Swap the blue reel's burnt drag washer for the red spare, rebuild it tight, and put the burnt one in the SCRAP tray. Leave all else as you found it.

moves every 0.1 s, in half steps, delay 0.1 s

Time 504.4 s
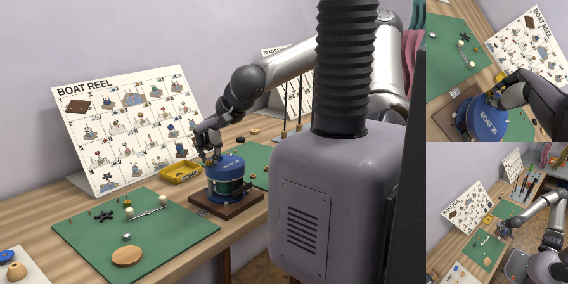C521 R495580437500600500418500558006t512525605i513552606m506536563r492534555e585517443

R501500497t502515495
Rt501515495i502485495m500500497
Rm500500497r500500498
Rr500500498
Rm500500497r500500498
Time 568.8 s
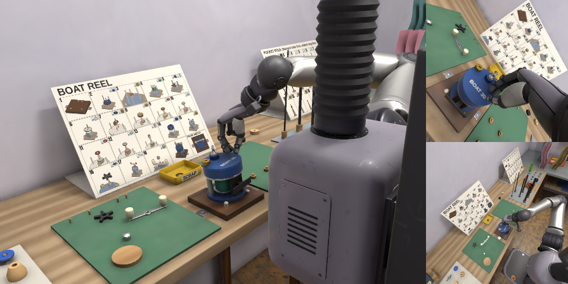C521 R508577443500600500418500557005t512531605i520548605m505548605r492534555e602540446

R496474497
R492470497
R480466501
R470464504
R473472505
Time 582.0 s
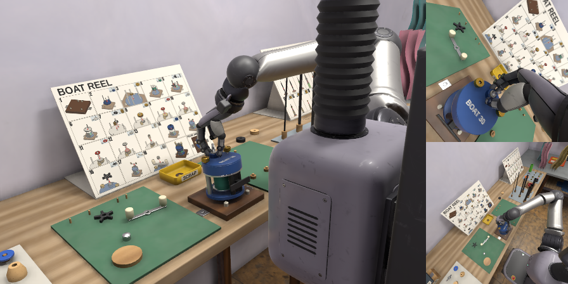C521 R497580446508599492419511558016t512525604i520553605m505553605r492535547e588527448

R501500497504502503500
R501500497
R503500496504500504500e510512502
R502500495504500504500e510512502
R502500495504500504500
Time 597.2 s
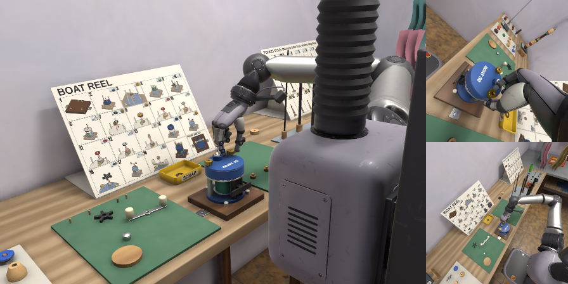C521 R507580450501600500421501439014t513521605i513557606m506537563r492534556e597542449

R497498495498370501500
R498498496498370501500e396478525
R498498496500370500500
R500500496500372500500
R500500496500372500500
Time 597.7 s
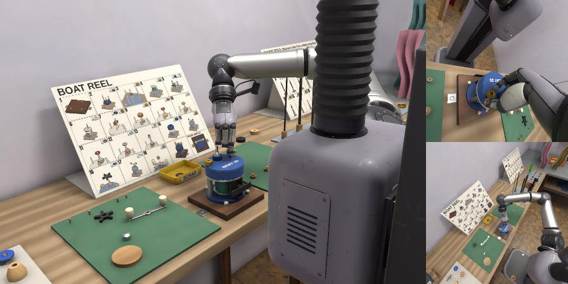C521 R507580449500600500506500400014t513521605i513557606m506537563r492534556e576536455

R500500496500372500500e418468492
R499498498500372500500e426446477
R501498497500372500500
R502496499499396498500
R502498499499436498500
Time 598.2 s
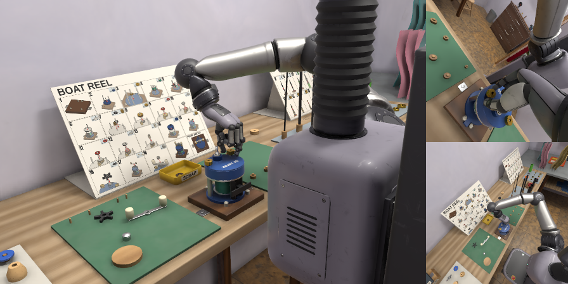C521 R507580449500600500586500448014t513521605i513557606m506537563r492534556e558528453

hold
hold
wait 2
R498498496t500506500i500494500
hold
Rt500506500i500493500
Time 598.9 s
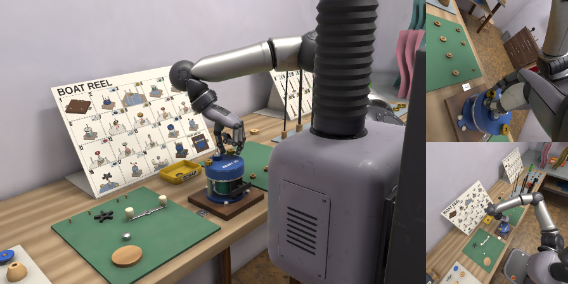C521 R507580449500600500594499466013t513522605i513557606m506537563r492534556e556527452

R498500496500508500500t500504499
R498500496503544501500t500505498i501494498m500500499r500500499
R499500498503584501500t500509497i501490496m500500497r500500498
R499498498500614500500t501512496i502487495
R497498499500624500500t501510497i501490496m500500497r500500497
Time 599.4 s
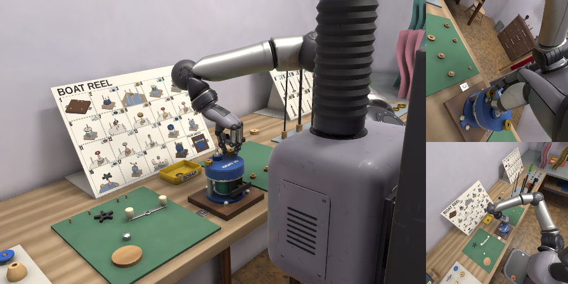C521 R507580449500600501584500446006t512526604i513552606m506537562r492534555e558527452

R497498499500628500500t503511497i502490497m500500497
R500498500500630500500i502489497r500500498
R500498500500630500500m500500497r500500498
R500498500500630500500r500500498
R500498500500628500500
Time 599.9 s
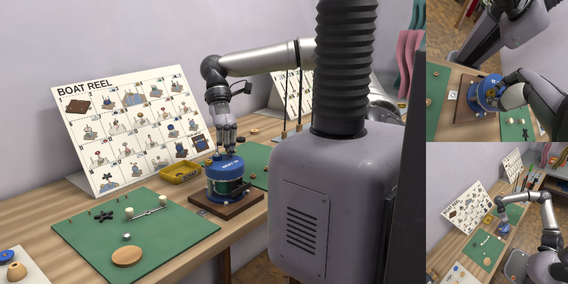C521 R507580449500600501504501400005t511527604i513551606m506537557r492534551e573528453

R502498499499628503500t504511497m500500498r500500498
R501498497499628503500
R501498497501628502500e597544471
R500498496500628500500i501489496m500500498r500501498e585564477
R500498496501628502500e569582485
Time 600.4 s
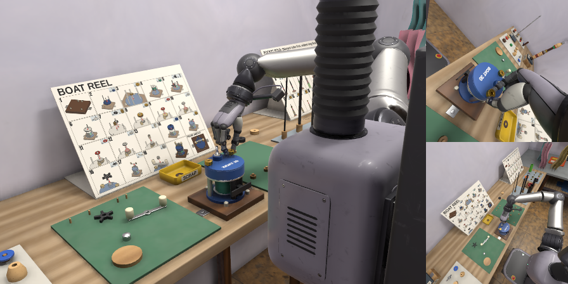C521 R507580450501600501420501440005t511527604i513551606m506537555r492534549e595533447

R500498496501628502500e543572492
R499498498502630504500
R499498498501630502500t505511497m500501499r499501499
R498496496504630503500e473452505
R498496496503630501500
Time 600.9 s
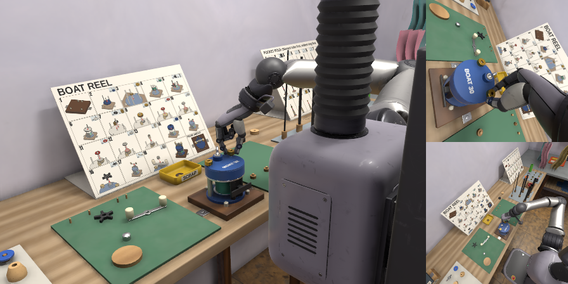C521 R508581450501600499405502532005t511526604i513550605m506537553r492535547e604543445

R498498496503630501500
R498498496504630500500
R498498496504622500500e385396495
R496498497504586500500
hold
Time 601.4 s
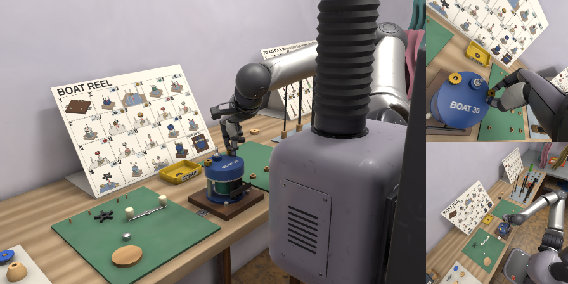C521 R508580449500600499472501596006t512526604i513551605m506538552r491536546e587522446

R497498499
R497498499502504499500
hold
hold
Rt503509498i501493498
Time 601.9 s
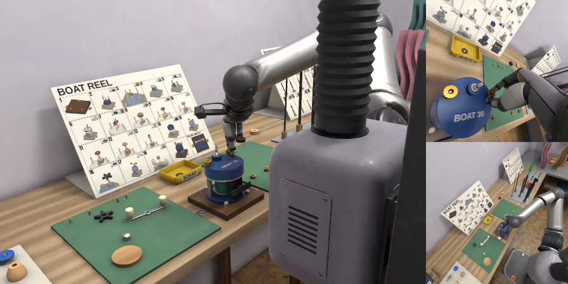C521 R508580449500600500492500600006t512526604i513551605m506538552r491536546e581518445

Rt501503499i500497499
Rt500499500i500501500
Rt500498500i500502500
Rt501497500i500503500
Rt501496500i500504500
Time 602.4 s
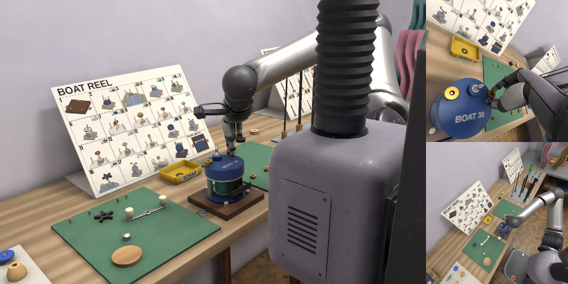C521 R507580449500600500492500600009t511524605i513553606m506538552r491536546e580518445

Ri500504500m500499504r500499504
Rm500499505
Rr501499504
Rm499500505r501499505
R499500498500492500500m499500502
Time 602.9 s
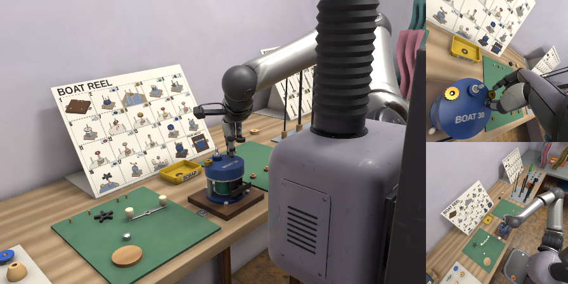C521 R507580449500600500492500600014t512521605i513557606m506537557r491535551e580518445

R499500498500456500500m500500502r500499504
R499500498500416500500t500501500m500500502
R499498498500386500500e608602506
R499498498500374500500m500500502
R497498499500372500500
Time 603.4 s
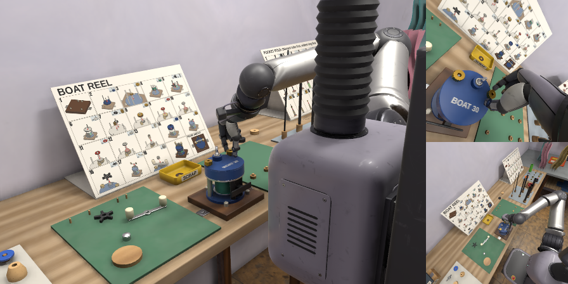C521 R507580449501600500445501584014t512521605i513557606m505537561r492533555e592527446

R497498499500372500500m500500501
R496498500501372502500m500500501
R497498499501370502500
R498500501501370502500
R497498499501370502500
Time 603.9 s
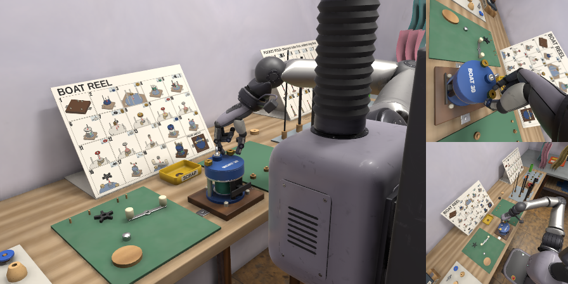C521 R507580449501600500400501502013t512521605i513557606m505537562r492533555e604544446

R496498500499372503500
R496498497499372503500e426462531
R496498497499370503500
R497498495498370501500
R497498495498370501500
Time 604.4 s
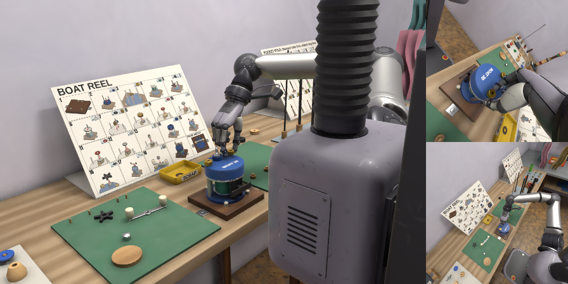C521 R507580449501600501441501419013t512521605i513557606m505537562r492533555e591537451

R498498496498370501500e395482522
R498498496500370500500
R501500497500372500500
R500500496500372500500
R501500497500372500500e421464486
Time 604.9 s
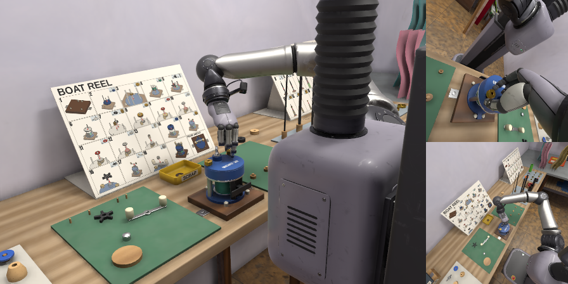C521 R507580449500600500535500406013t512521605i513557606m505537562r492533555e569532455

R501498497500372500500
R501496497502380499500e450464481
R501496497499416498500
R499498498499456498500
hold
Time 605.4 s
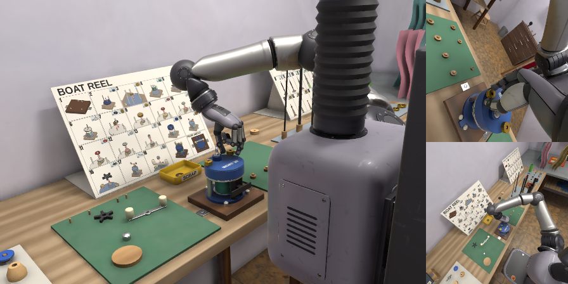C521 R507580449500600500593500462013t512521605i513557606m505537562r492533555e556526452

hold
hold
Rt500505500i500495500
hold
R502498499503500501500t500505500i500494500
R502498499503508501500t500505500i500494500
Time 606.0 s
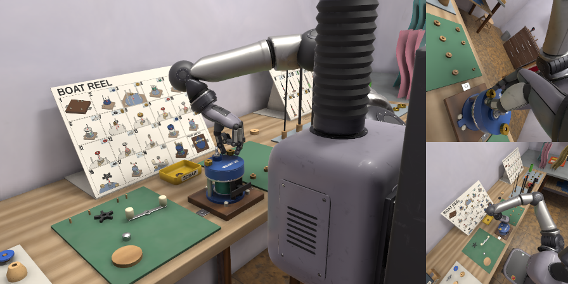C521 R507580449501600500594499465009t512524605i513554606m505537562r492533555e556526452

R499498498501544502500t500502499i500497499
R499500498500584500500t501507498i501493498m500500499r500500499
R497500499500614500500t502511496i502490496m500500497r500500497
R497498499500626500500
R497498499500628500500t503511497i502489497m500500497
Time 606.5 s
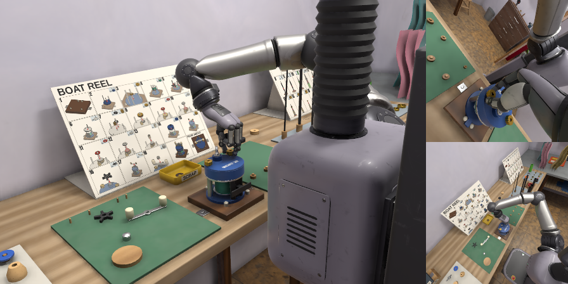C521 R507580449500600501573500431006t511526604i513552606m505537561r492534554e559526452

R499498498500628500500t503512497i502488496m500500497r500500498
R499498498500628500500r500500498
R500498500499628503500i501488496m500500497r500500498e605520490
R500498500499628503500r500500498
R500498500501628502500
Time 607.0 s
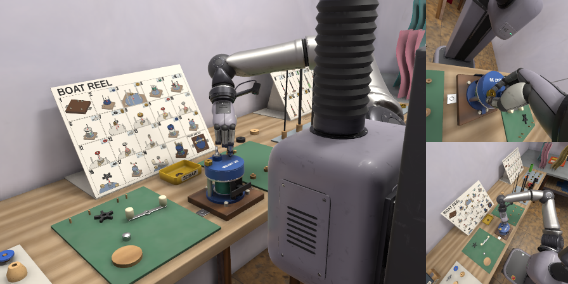C521 R507580449501600501484501401005t512527604i514552605m505537557r492534551e577528452

R499498498500628500500m500500498r500501498
R499498498500628500500e595544470
R499498498499628503500e585570477
R499498498499628503500m500501498r500501499e563582486
R497498499501628502500e546570493
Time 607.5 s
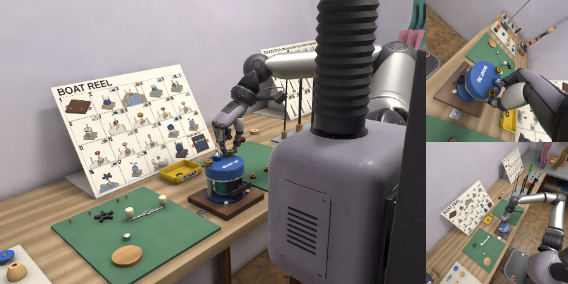C521 R507581449501600501410502457005t512527604i513552605m506537554r492534548e599536446

R497498499501630502500
R499498498501630502500
R499498498501630502500r500501499e471452505
R500498500503630501500
R500498500503630501500
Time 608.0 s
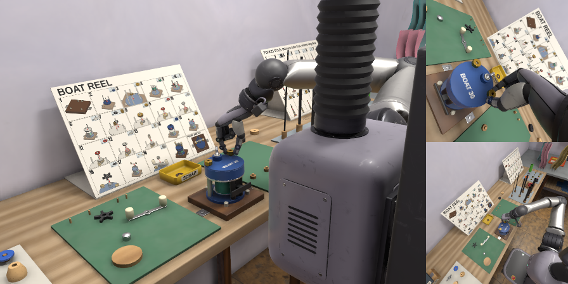C521 R507580449501600499413501550006t512527604i513552605m506538553r492535547e602541446

R500498500503630501500
R499498498503622501500e386398497
R499498498503586501500
hold
R500498500500516500500
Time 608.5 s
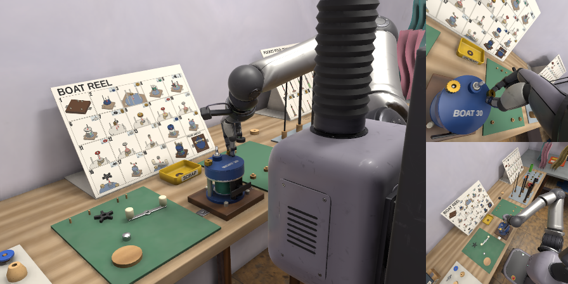C521 R507580449500600501485499599006t512527605i513552605m506538553r492536547e583520446

Rt503508498i501492498
Rt503506499i501495499m500499501r500500501
Rt502504499i501497499
Rt500502499i500499499m500500501
Rt499500500i500501500m500501499r500500499
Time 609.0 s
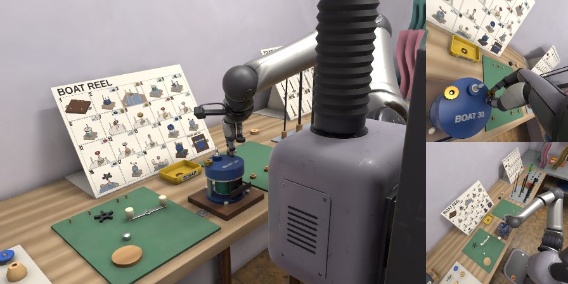C521 R508580449500600500492500600007t513525605i513552605m506537553r492536548e581519446

Rt499499500i499502500m500501499r500500499
Rt500497500i500503500
Rt500496500i499504500
Ri500504500m500498503r500499504
Rt501498500m500498506
Rm500500505r500499504
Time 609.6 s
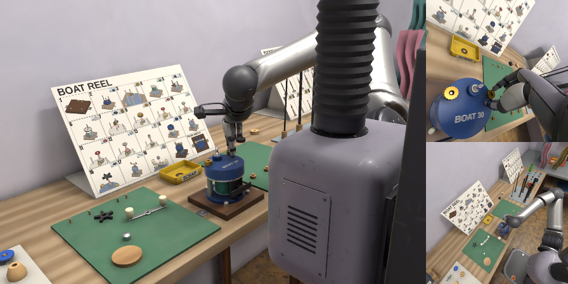C521 R508580449500600500492500600014t512521605i513557605m506537554r492536548e581519446

Rm500500505r500499505
R499498498500492500500m500500504
R497498499500456500500r500499504
R497500499500416500500
R499500498500386500500m500500502
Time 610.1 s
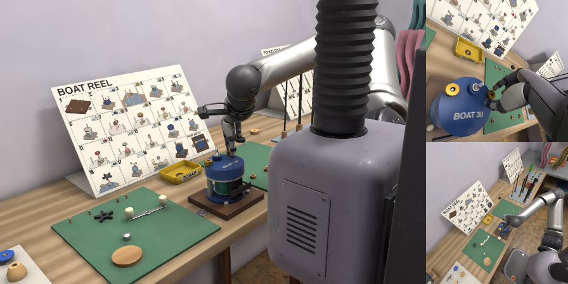C521 R507580449500600500478500598014t513521605i513558605m506536561r492534555e583520446

R499500498500374500500
R497498499500372500500
R497498499503372501500
R497498499503372501500
R497498499501370502500
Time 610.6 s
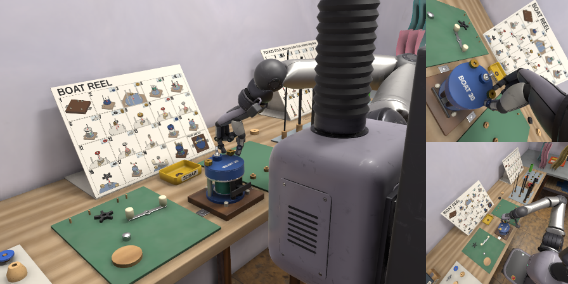C521 R507580449501600500409501541014t513521605i513558605m506536562r492534555e602541446

R496498500501370502500e483500511
R496498500501370502500
R497498499501370502500
R496498497498370501500
R496498496498370501500e412464533
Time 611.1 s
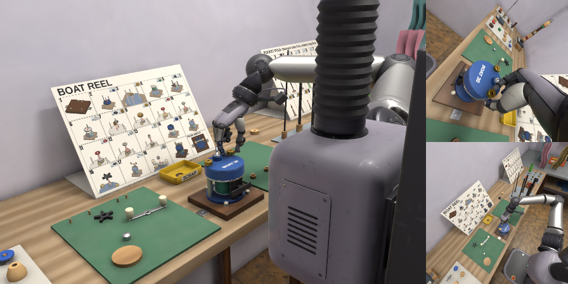C521 R507580450501600501415501447014t513521605i513558605m506536562r492534555e599541448

R496498496498370501500
R498498496498372501500
R500498496500372500500
R500500496500372500500
R500500496500370500500
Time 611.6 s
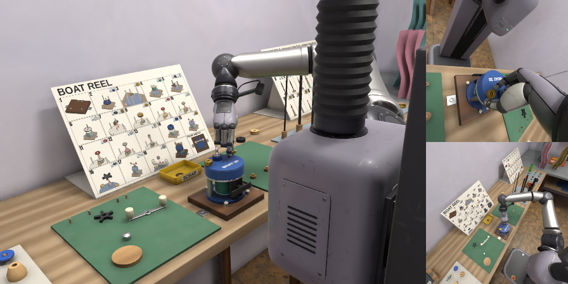C521 R507580449500600501496501400014t513521605i513558605m506536562r492534555e578534454

R499500498500372500500
R499498498500372500500e422466488
R501498497500372500500e434458480
R501498497501378497500
R501498497501416497500
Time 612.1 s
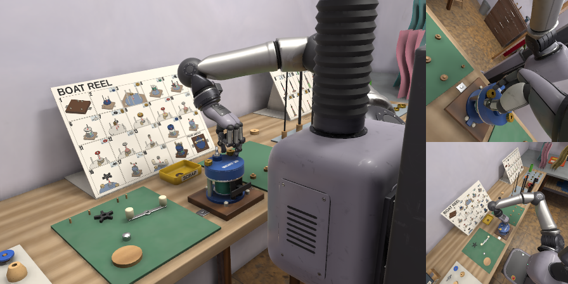C521 R507580449499600500580501440014t513521605i513558605m506536562r492534555e560528453

R501498497499456498500
R499498498500486500500
hold
R499498498
Rt500506500i500495500
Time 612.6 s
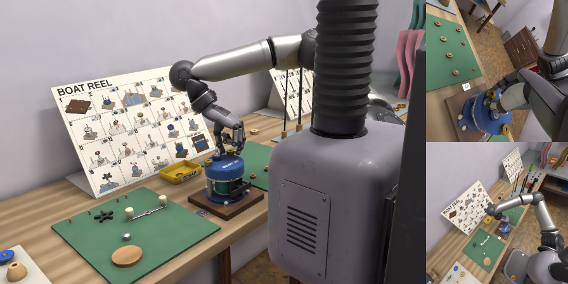C521 R507580449500600500594500466014t513521605i513558605m506536562r492534555e556525451

hold
Rt500506500i500494500
Rt500506500i501494500
R500500496500508500500t500505499i500496499
R498500496500544500500t500509497i501492497m500500498r500500498
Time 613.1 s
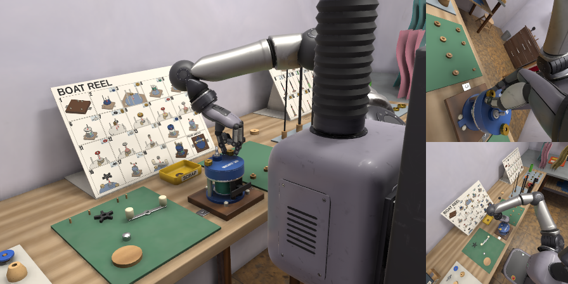C521 R507580449500600500594500465006t513526605i513553606m506536562r492534555e556525451

R499500498500584500500t501512495i502489495m500500497
R499498498500614500500i502490496r500500497
R499498498500626500500t502513496i502488496m500500497
R496498497500628500500i501489497m500500497r500500498e572514506
R497498499501628502500r500500498
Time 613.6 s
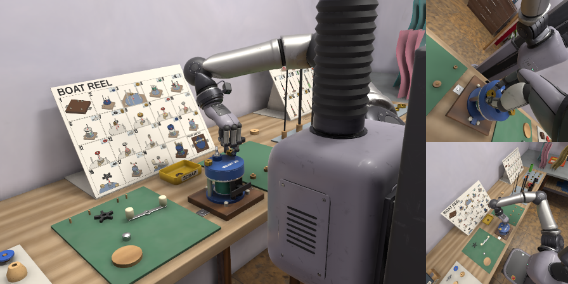C521 R507581449500600501550500413005t512527604i514552605m506536559r492534552e562526452

R497498499500628500500m500500497r500500498
R499498498500628500500
R499498498498628501500m500500497r500500498
R499498498499628503500
R497498499499628503500
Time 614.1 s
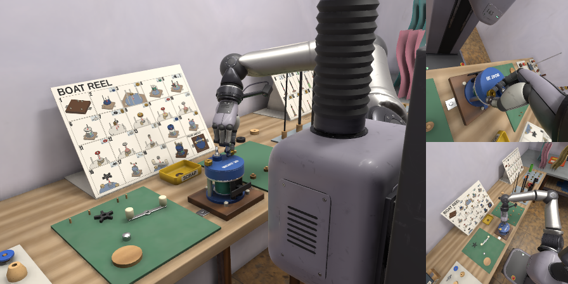C521 R507581449501600501456501410005t512527604i513552605m506537555r492534550e582529451

R497498499500628500500m500501498r500501498e593542471
R498498496500628500500e580564477
R498498496498628501500e563580486
R497498499499628503500e541572493
R498498501499630503500r500501499
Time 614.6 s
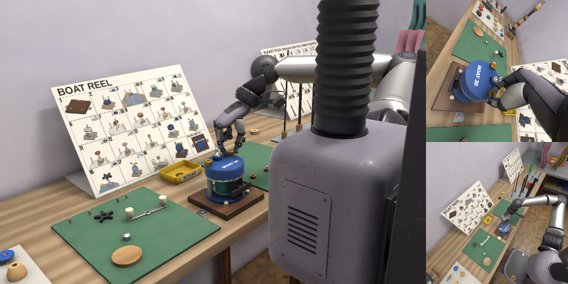C521 R507581449501600500401501484005t512527604i513552605m506538553r492535548e602540446

R498498501501630502500
R500496500501630502500e470448504
R500498500502630499500
R500498500502630499500e417394508
R500498500502630499500
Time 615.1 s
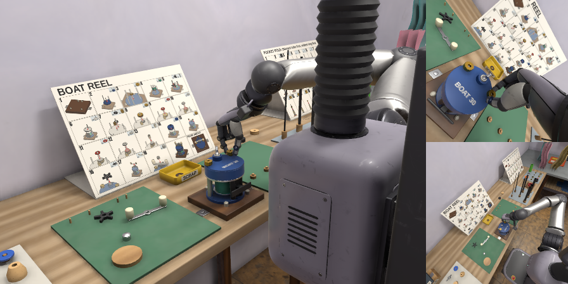C521 R507580449500600499431501573005t512527604i513552605m506538553r492536547e600537446

R499498498503624501500
R499498498503588501500
Rt504512496
hold
hold
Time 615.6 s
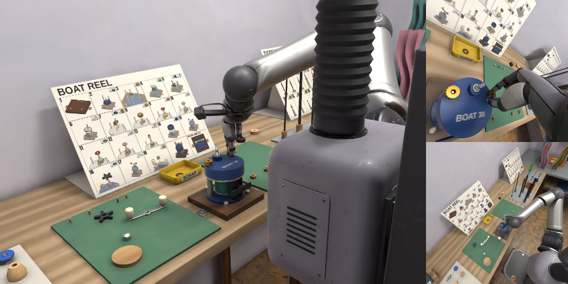C521 R507580449500600500492500600005t512527604i513552605m506538553r492536547e581518445

hold
Rt501510497i501492497
Rt500503499i500497499
Rt500499500i500501500
Rt500498500i500502500
Rt501497500i500503500
Rt501496500i500504500
Rt500497500
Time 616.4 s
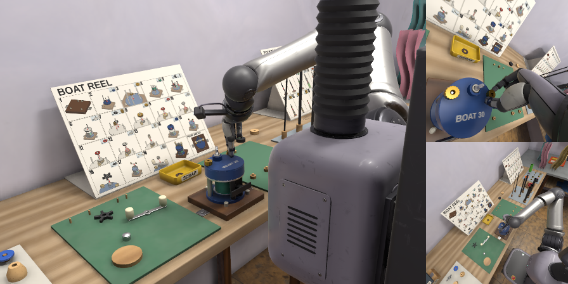C521 R507580449500600500492500600009t513524605i513554605m506538553r492536547e581518445

Rm500499504r500499504
R499498498500494500500t499499500m500498506
R499498498500458500500m500498506r500499504e544536507
R499498498500416500500m499500505r500499505
R500500500500386500500
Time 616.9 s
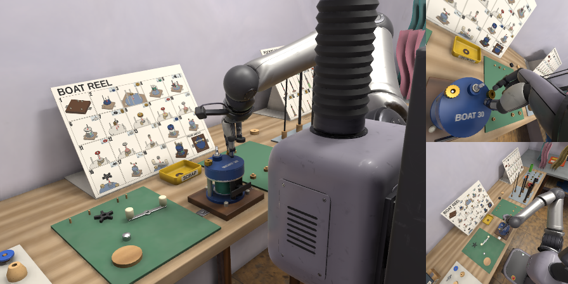C521 R507580449500600500485500599013t513521605i513557605m506536558r492535550e583520446

R500500500500374500500m499501503r500499504
R497498499500372500500m500500502r500500502
R495498498503370501500m500500502
R496498500501372502500
R497500499501372502500
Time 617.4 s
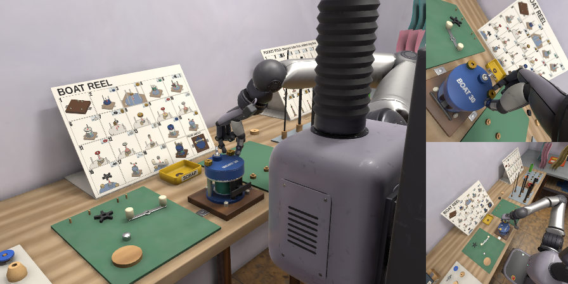C521 R507580449501600499413501549013t513521605i513558605m505536562r492534555e602541446

R498498501501372502500m500501500
R497498499501370502500
R496498500501370502500e442466527
R496498497499370503500
R496498496499370503500
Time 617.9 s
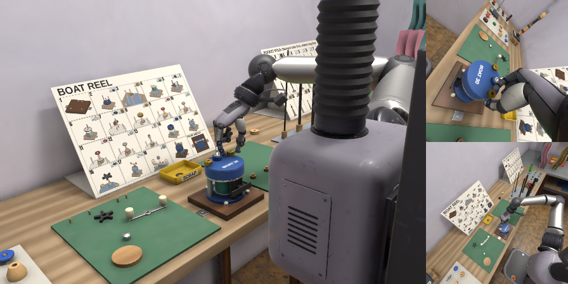C521 R507580449501600501410502456014t513521605i513558605m505537562r492534555e599541448

R497498495498370501500
R497498495500370500500
R498498496500370500500
R498498496500372500500e400484515
R499498498500372500500
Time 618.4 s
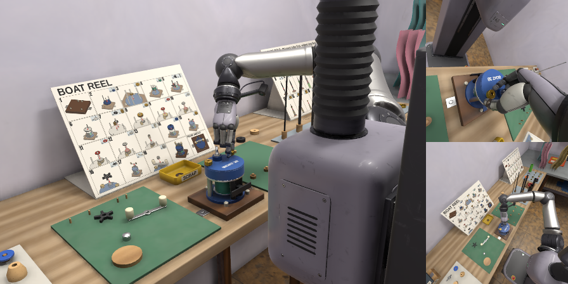C521 R507580449500600501486501401014t513521605i513558605m505537562r492534555e578533454

R501500497500372500500
R501500497500372500500e422466488
R501498497499372498500e434458480
R501496497499378498500
R501498497499414498500
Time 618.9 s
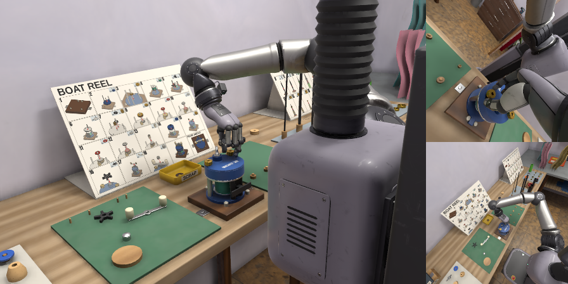C521 R507580449499600500574501433014t513521605i513558605m505537562r492534555e560528453

hold
hold
R499498498
hold
Rt500505500i500496500
Ri500495500
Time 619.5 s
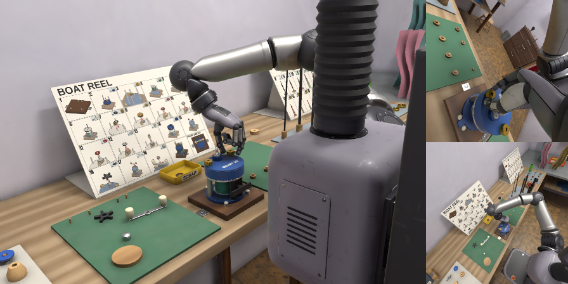C521 R507580449500600500594500465014t513521605i513558605m505537562r492534555e556526452

R498498496503500501500t500505500i500495500
Rt499505500i500494500
R498498496500506500500t500502499i500497499
R499498498500542500500t500506498i501493498m500500499r500500499
R499500498500584500500t501510496i502490496m500500497r500500497
